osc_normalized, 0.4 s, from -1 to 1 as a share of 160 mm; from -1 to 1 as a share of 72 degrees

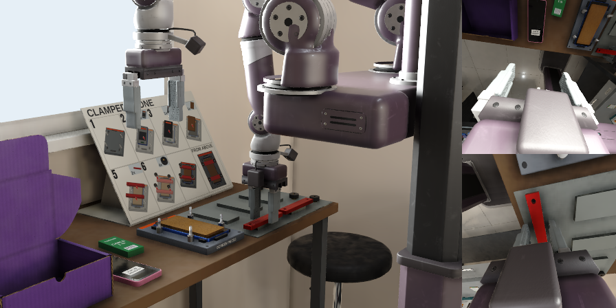R 336 -95 26, -1 0 -100, 100 5 -1, 40. L 311 270 303, 0 0 -100, 0 -100 0, 94. Base. Camera -544 1087 497, 62 -75 -22, -77 -64 0

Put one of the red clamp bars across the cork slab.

[-0.002, -0.002, -0.016, 0.000, 0.000, 0.000, 0.68, 0.000, 0.000, 0.000, 0.000, 0.000, 0.000, -1.00, 0.000, 0.000, 0.000]
